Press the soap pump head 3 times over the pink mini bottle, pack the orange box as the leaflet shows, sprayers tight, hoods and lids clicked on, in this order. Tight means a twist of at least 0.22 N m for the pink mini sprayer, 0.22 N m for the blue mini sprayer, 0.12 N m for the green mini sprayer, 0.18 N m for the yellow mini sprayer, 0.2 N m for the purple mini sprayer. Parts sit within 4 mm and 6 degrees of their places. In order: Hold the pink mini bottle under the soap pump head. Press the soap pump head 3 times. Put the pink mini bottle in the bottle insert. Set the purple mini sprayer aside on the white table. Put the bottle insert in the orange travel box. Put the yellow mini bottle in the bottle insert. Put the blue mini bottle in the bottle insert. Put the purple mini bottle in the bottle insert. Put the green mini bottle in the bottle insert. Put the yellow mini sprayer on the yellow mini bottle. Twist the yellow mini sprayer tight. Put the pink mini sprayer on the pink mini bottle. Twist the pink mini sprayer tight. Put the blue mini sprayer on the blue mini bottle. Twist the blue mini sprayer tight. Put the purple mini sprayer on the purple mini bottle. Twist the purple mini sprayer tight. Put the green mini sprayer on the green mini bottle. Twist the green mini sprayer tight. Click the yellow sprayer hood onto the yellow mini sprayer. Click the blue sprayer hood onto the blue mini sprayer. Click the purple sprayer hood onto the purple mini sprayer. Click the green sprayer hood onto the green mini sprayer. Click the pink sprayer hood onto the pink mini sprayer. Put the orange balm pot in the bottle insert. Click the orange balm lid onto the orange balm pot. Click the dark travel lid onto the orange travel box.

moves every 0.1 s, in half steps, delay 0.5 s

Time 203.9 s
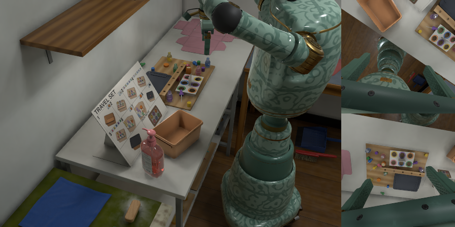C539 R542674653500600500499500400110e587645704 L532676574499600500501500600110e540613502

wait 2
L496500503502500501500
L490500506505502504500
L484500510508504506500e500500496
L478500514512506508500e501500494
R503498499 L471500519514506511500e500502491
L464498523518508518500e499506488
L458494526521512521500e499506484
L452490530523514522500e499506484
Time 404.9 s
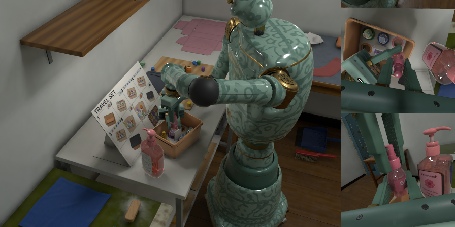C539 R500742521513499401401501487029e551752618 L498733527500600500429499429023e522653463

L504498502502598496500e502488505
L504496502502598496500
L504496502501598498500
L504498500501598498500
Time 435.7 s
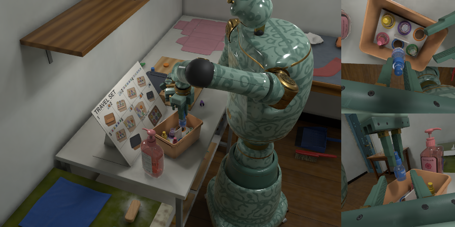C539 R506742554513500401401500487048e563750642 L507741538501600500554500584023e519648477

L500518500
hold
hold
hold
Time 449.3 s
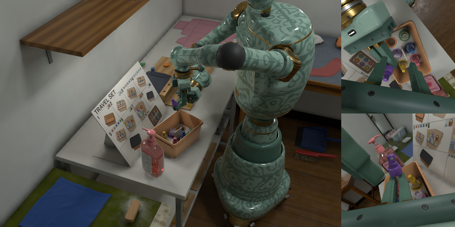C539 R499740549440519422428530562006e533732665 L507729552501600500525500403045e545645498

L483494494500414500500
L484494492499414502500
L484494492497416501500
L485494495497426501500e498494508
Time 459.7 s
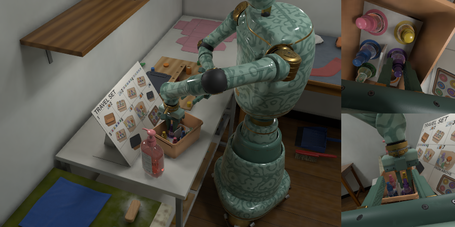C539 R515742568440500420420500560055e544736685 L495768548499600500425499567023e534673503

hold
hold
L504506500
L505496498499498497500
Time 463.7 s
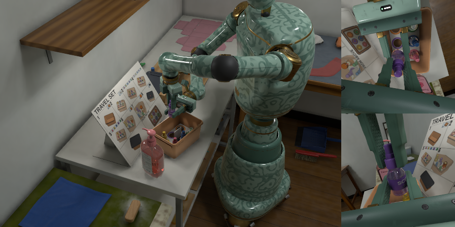C539 R494742543439500421421500561030e534734659 L495733548500600499548499412023e541655497

L500498500502582501500
L500498500502598501500
L499498502502598501500
L499498502503598499500
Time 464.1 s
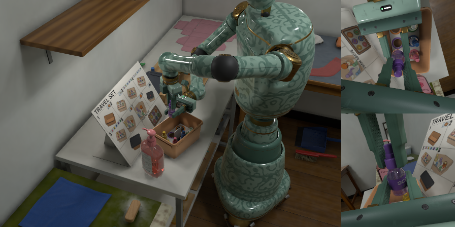C539 R493742543439500421421500561030e534734659 L495733548500600499548499412023e541655497

L499498502503598499500
L499498502502598501500
L501498503502598501500
R504500497 L501498503503598499500
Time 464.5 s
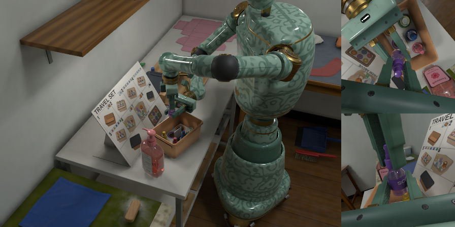C539 R494742543439500421421500561030e534734659 L495733548500600499492499400023e541655497

L499498502503598499500
L499498502503598499500
L501498503503598499500e499492506
L501498503502598501500
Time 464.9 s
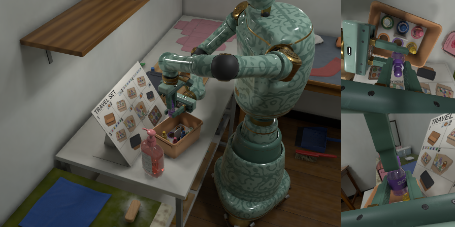C539 R493742543439500421421501561030e534734659 L495733548500600500434500425023e541654497

L501498503502598501500
L501498503501600498500
L501498503501600498500
R503500499 L501498503502602501500
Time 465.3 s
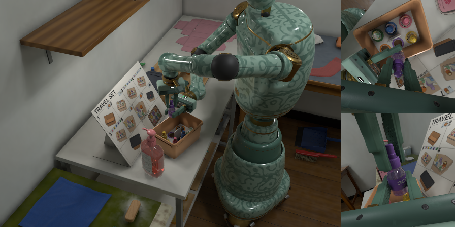C539 R494742543439500421421501561030e535734659 L495733548500600500401500489023e541654497

L501498503502602501500
L502498501502602501500
L500498500503596499500
L499498502502562501500
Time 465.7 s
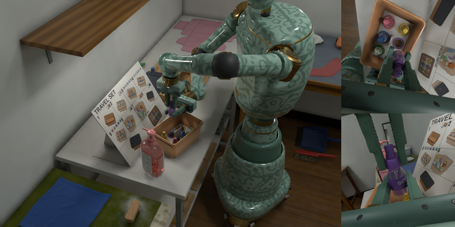C539 R494742543438500422422500562030e535735658 L495733548500600500424500565023e541653498

R503500499500494500490 L501498503500526500500
R504498497500494500490
R504498497502496501490
hold
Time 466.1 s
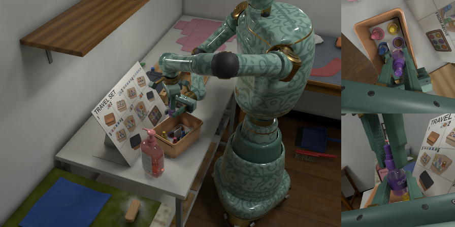C539 R494742543438500422422500562030e535735658 L495733548500600500478500598022e541653498

R502500496
hold
hold
R503500499500496500517
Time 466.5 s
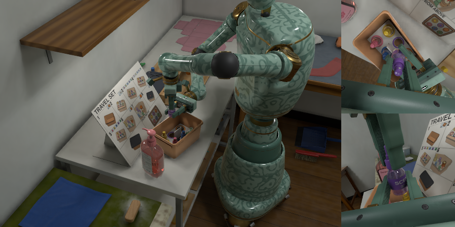C539 R494742543438500422422501562031e535735658 L495733548501600500505500600023e541653498

hold
hold
R500498500
R502498501
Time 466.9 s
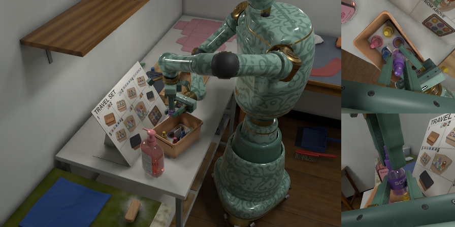C539 R494742543438500422422500562031e535735658 L495733548500600500505500600023e541653498

R505498507
R512498517
R524500529
R533500543
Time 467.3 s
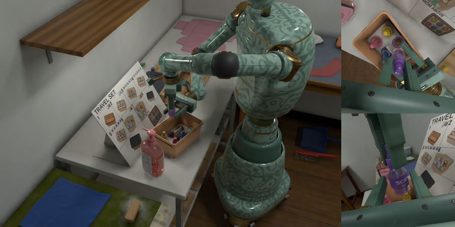C539 R494742543439500421421501561048e535735658 L495733548500600500506500600023e541653498

R540498555
R540500564499500497500e516500563 L500498500500498500500
R529504572495502487500 L500502500500490500500
R512508579493506474500 L502508501499480502500
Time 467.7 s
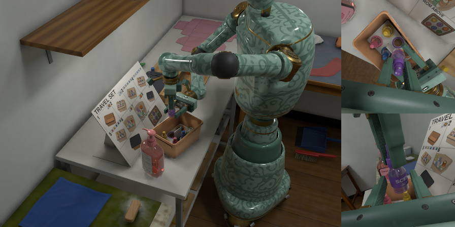C539 R495742545439500421421501561048e535735660 L495733548500600500506500600023e541653498

R492512590488508461500 L502514501499464502500
R478516596483512452500 L503518499500448500500
R467518600482516445500 L501524498498436499500
R464518601483518443497 L500530500498428499500e492512503
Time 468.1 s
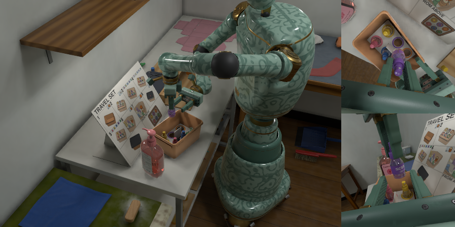C539 R504743558439501421421503561048e539735676 L495733548501600500504500600023e541653498

R464520602482520445500 L502530501499424502500
R464520602482522445500 L502530501499422502500
R464520602482526447500 L503530499499422502500
R464518601482528447500 L501530498499422502500
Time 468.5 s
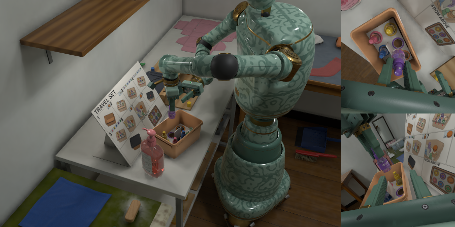C539 R502745575436511424429528564048e544733689 L495736548500600501479500598023e541655498

R466520601481530448500 L502530501500420500500
R465520603482534451496 L502530501500422500500
R465520603483536452500 L500530500499422502500
R464518602483536452500 L501530498497424501500
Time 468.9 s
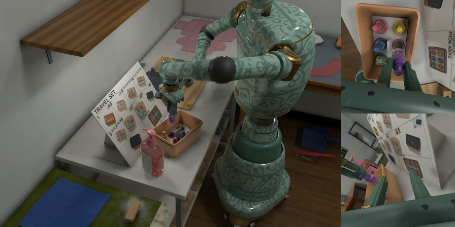C539 R494750600434532432463565566045e550721709 L495744548500600500425500566023e539660498

R465520603483538454500 L503526499498430499500
R465520603483542456496 L502522501500440500500
R467518604484544459500 L503516499499458502500
R467518604484546459500 L501508498499474502500
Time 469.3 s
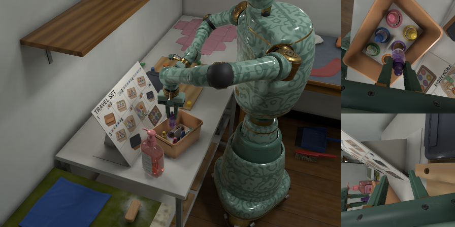C539 R486755623434548442507581558041e555709719 L495751548500600501401500512023e538665498

R467518604485548462500 L500502500500488500500
R467518604486548464497 L500500500500496500500
R467518604486550464500
R467518604487552467500
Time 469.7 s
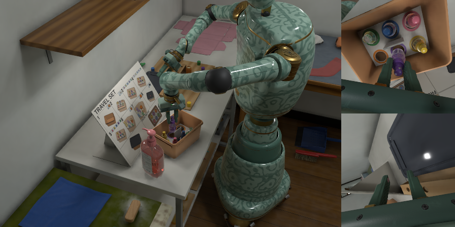C539 R479759643437561452545579541037e557701724 L495756548500600500405500468023e537669498

R467518604488554470500
R467518604489556472497
R467516604493556474500
R468516602493556477500e473502487
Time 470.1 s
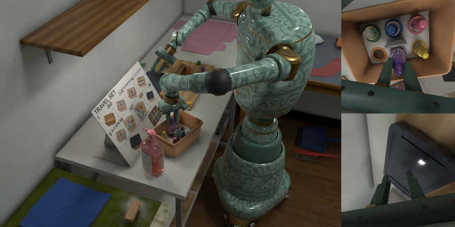C539 R472763666442574466576565510034e558695726 L495757548500600500410500456023e537670498

R471514591494552481500 Le498492504
R476512577496546485494
R484508557499534488500
R489504537499520493500
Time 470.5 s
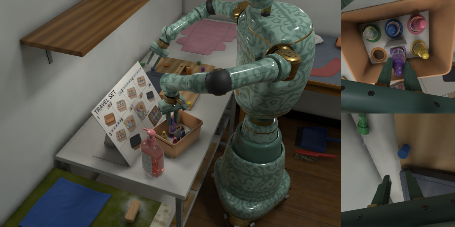C539 R465767689449584480585544470031e556694725 L495757548500600500410500456023e537669498

R496502518501510498500
hold
hold
hold
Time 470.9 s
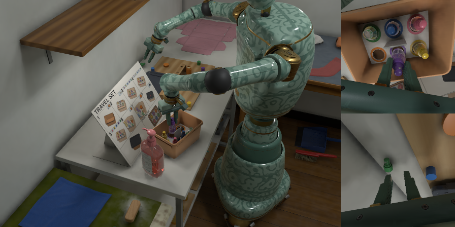C539 R458771711458591495570529435025e549696721 L495757548500600500410500456023e537668498

hold
R498502499501500498500 L502504501
R498506499504502497500 L502508501
R494512499504504495500 L500514500
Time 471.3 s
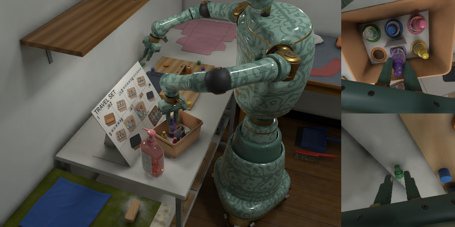C539 R457771714460591498566527430025e548696721 L495757548500600500410500456023e537669498

R489520499504506495500 L499520502
R489526499504504495500 L499528502
R489528499504502497500 L502530501501500503500
R491524500 L502528501
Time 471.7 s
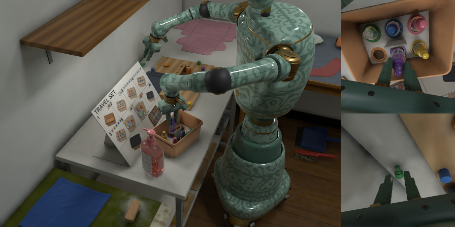C539 R457771714460592498566527430025e548697720 L495757548500600500410500456023e537669498

R493518501 L503526499
R495512502 L501518498
R498508499 L500512500
R500502500
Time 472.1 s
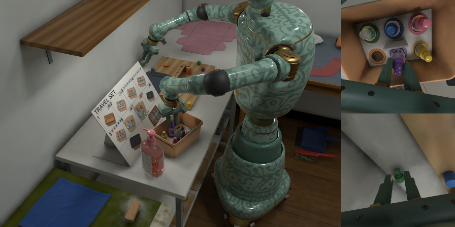C539 R455777714464593502565527429025e543700716 L495763548500600500410500456023e536673499

hold
hold
R500500500500502500475 L503502499500500500514
L503502499500500500506
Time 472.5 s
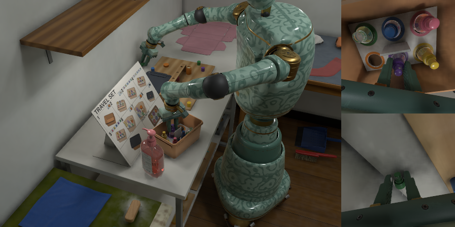C539 R453780715464593503565527429025e541702713 L495768548499600500410499456023e536676500

R500500500500500500500
hold
L500496500
L500492500
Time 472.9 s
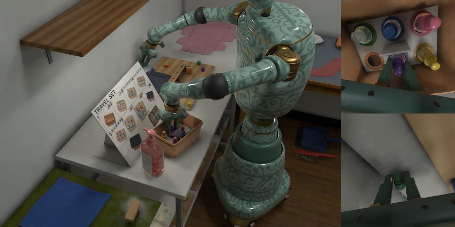C539 R453781714464593503565528429025e541702713 L495768548499600500410499456023e536676500

L500484500
L500472500
L500462500
L502458501
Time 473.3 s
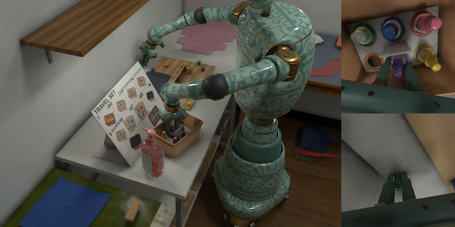C539 R453781715464593503565527429014e541702713 L495769548499600500410499456029e536676500

L502460501
L500468500
L500480500
hold
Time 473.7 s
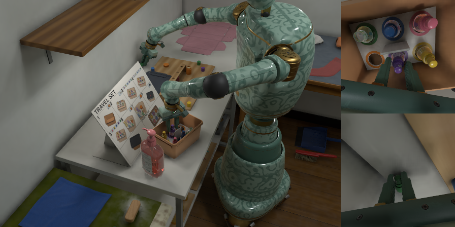C539 R453781715464593503565527429014e541702713 L495764548499600500410499456029e536672499

hold
hold
R502490501 L503498499
R503478499
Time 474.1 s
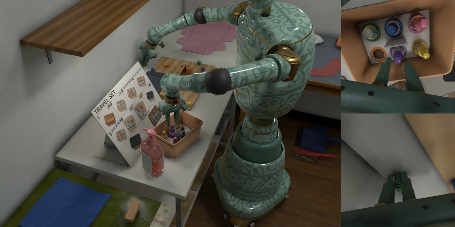C539 R453781715464593503565527429014e541702713 L495757548499600500410499456029e537669498

R505464498
R510454494
R527456486 L500500500
R544466477
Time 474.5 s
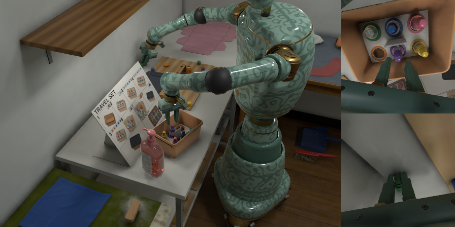C539 R453781715464593503565527429014e541702713 L495756548499600500410499456029e537668498

R561482470
R577496462
R585506457
R588508456
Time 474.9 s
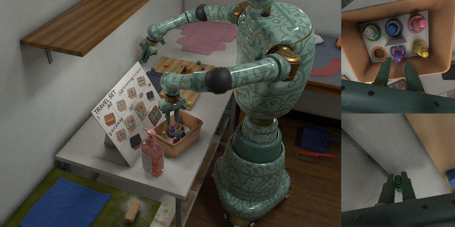C539 R454774714463593503564528429014e543699716 L495756548499600500410499456029e537668498

R586510455499498497500
R583510458
R568512464
R553516473
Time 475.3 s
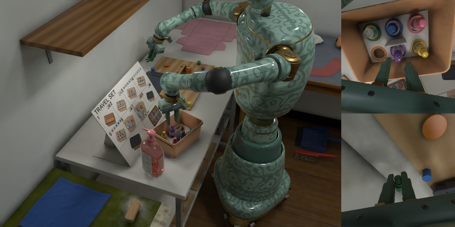C539 R466769708463593504564528429014e553693724 L495756548499600500410499456029e537668498

R534520481
R518522491
R506520496
R503516499
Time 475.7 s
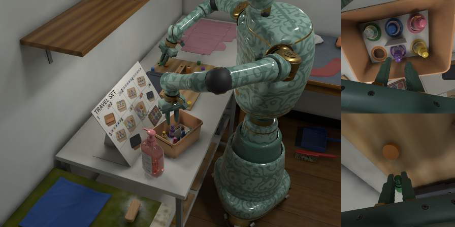C539 R486771697463593503565528429014e563689730 L495756548499600500410499456029e537668498

R502512501
R502508501
hold
hold
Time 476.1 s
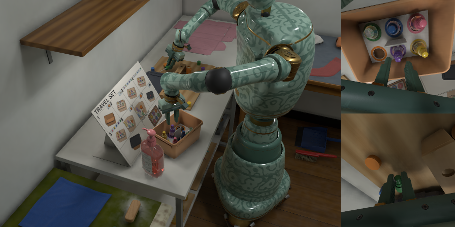C539 R492776694464593503565527429014e564690730 L495756548499600500410499456029e537668498

hold
R500498500500502500514
R500498500500502500512
hold
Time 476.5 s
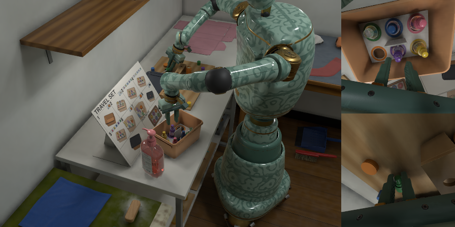C539 R493778694464593503565527429014e564690729 L495756548499600500410499456029e537668498

hold
R503496499
R504490500
R507480499
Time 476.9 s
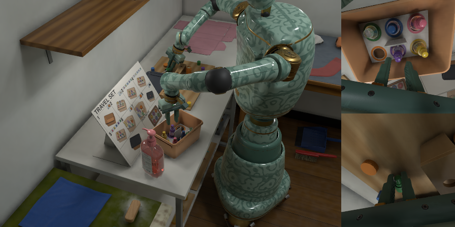C539 R493778694464593503565527429016e563690729 L495756548499600500410499456029e537668498

R511468496501500498500
R506464496499500493500
R498470490498500486500
R486478487497502479500
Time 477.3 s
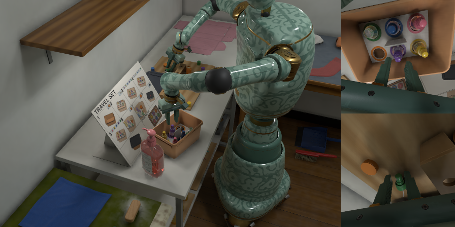C539 R493778694464593503564527429026e564690729 L495756548499600500410499456029e537668498

R475488483496504471500
R469494481495502469500e439522470
R471498482495502469500
R476498486496502476494
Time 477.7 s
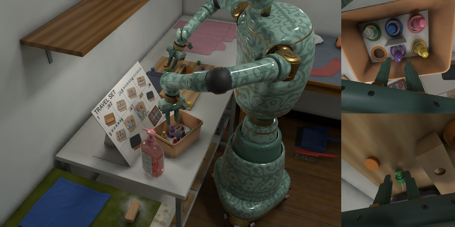C539 R494771693467594503565525428026e564688730 L495756548499600500410499456029e537668498

R486498489499502484500
R494498495500502491500
hold
hold
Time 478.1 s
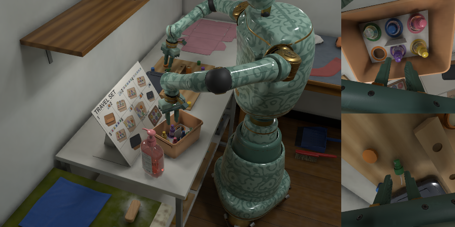C539 R490769690485599500567510427026e556691726 L495756548499600500410499456029e537668498

hold
hold
hold
R499504497
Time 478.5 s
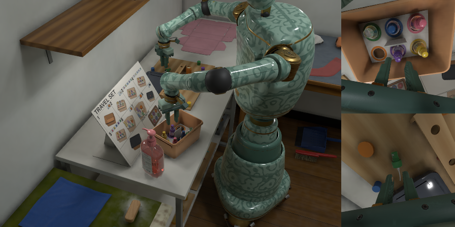C539 R486769688499600499567500426020e548694722 L495756548499600500410499456029e537668498

R500510496499498502500
R500520496
R499526497
R499532497
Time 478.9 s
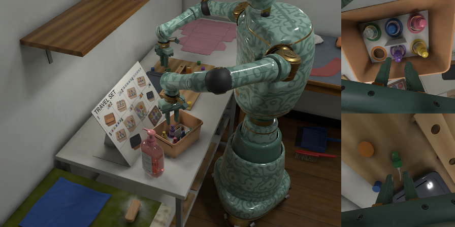C539 R486769688499600499567500426020e548694721 L495756548499600500410499456029e537668498

R501532498499500502500
R501528498
R501520498
R500512500
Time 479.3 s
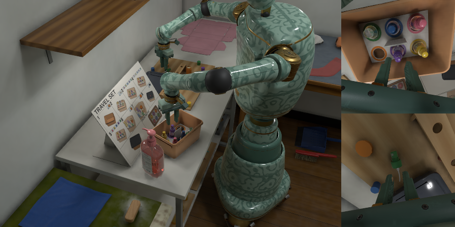C539 R485771687498600498567500426020e548695721 L495756548499600500410499456029e537668498

R500506500
hold
R502500501
R502500501500500500480
